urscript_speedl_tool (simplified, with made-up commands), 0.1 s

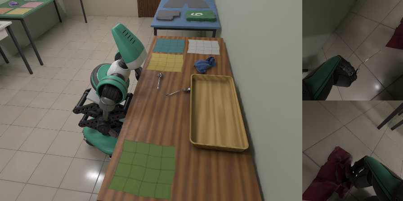R -135 1563 947, 9 93 36, 1 37 -93, 0, tips 17 45 121, 22 57 125, 5 52 124, -12 50 122, -27 87 110. L -31 1479 1300, -28 95 18, -91 -31 26, 0, tips 16 -43 123, 20 -56 126, 4 -54 125, -13 -57 121, -28 -52 109. Base. Camera 1680, -2 66 75, 100 3 0

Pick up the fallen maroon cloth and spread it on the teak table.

right: speedl(in_tool([0.043, -0.033, -0.090, -0.06, -0.17, -0.32]), a=5)
right: rq_move(255)
right: set_thumb([0.000, 0.000, 0.000])
right: set_index([0.000, 0.000, 0.000])
right: set_middle([0.000, 0.000, 0.000])
right: set_ring([0.000, 0.000, 0.000])
right: set_little([0.000, 0.000, 0.000])
left: speedl(in_tool([0.000, 0.000, 0.000, 0.00, 0.00, 0.00]), a=5)
left: rq_move(255)
left: set_thumb([0.000, 0.000, 0.000])
left: set_index([0.000, 0.000, 0.000])
left: set_middle([0.000, 0.000, 0.000])
left: set_ring([0.000, 0.000, 0.000])
left: set_little([0.000, 0.000, 0.000])
set_base([0.000, 0.000, 0.00])
